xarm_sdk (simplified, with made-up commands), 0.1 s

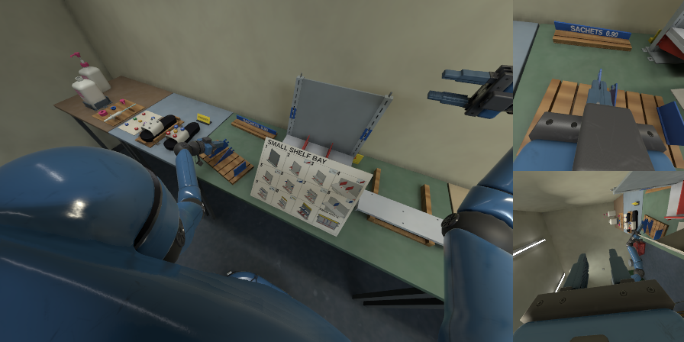R 687 -160 545, 7 99 -7, 5 -8 -100, 40. L 624 549 90, 87 -23 -43, -25 -97 1, 2. Base. Camera 97 37 746, 54 29 -79, 48 -88 0
right.set_servo_cartesian([687.3, -160.1, 544.6, -94.2, -3.1, -3.9])
right.set_gripper_position(358)
left.set_servo_cartesian([624.2, 549.0, 90.2, 179.2, -64.4, -13.9])
left.set_gripper_position(20)
base.move(0.0, 0.0, 0.0)

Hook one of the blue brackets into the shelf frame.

right.set_servo_cartesian([691.5, -180.5, 563.2, -94.3, -3.8, -5.9])
left.set_servo_cartesian([636.9, 526.1, 129.0, 178.5, -63.3, -12.8])
left.set_gripper_position(0)
base.move(-0.2, -0.2, 0.0)
